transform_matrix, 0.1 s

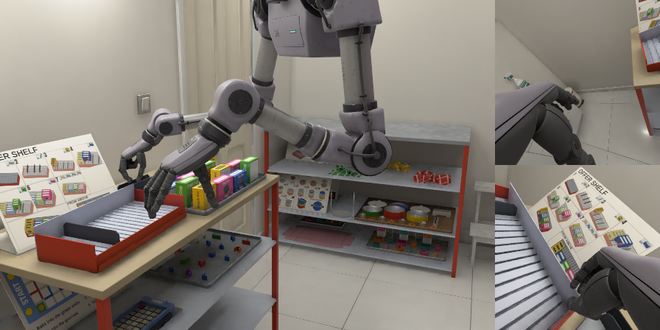R 467 -456 128, 2 1 -100, 99 -15 2, 13, tips 15 33 124, 22 61 125, 5 61 125, -11 40 66, -27 38 60. L 380 280 268, 0 0 -100, -100 0 0, 96, tips 15 12 123, 26 -105 124, 5 -106 125, -16 -106 122, -40 -102 103. Base. Camera 466 1124 558, -24 -94 -25, -97 25 -1
right matrix: 0.153 0.988 0.025 0.467 0.988 -0.153 0.005 -0.456 0.009 0.024 -1.000 0.128; gripper: 0.013; thumb: 0.015 0.033 0.124; index: 0.022 0.061 0.125; middle: 0.005 0.061 0.125; ring: -0.011 0.040 0.066; little: -0.027 0.038 0.060
left matrix: 0.000 -1.000 0.000 0.380 -1.000 0.000 -0.002 0.280 0.002 0.000 -1.000 0.268; gripper: 0.096; thumb: 0.015 0.012 0.123; index: 0.026 -0.105 0.124; middle: 0.005 -0.106 0.125; ring: -0.016 -0.106 0.122; little: -0.040 -0.102 0.103
base: 0.000 0.000 0.000

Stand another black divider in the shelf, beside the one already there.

right matrix: 0.347 0.938 0.018 0.445 0.938 -0.347 -0.006 -0.506 0.001 0.019 -1.000 0.128; thumb: 0.015 0.033 0.125; ring: -0.011 0.040 0.067; little: -0.027 0.037 0.060
left matrix: 0.000 -1.000 0.000 0.380 -1.000 0.000 0.000 0.280 0.000 0.000 -1.000 0.268
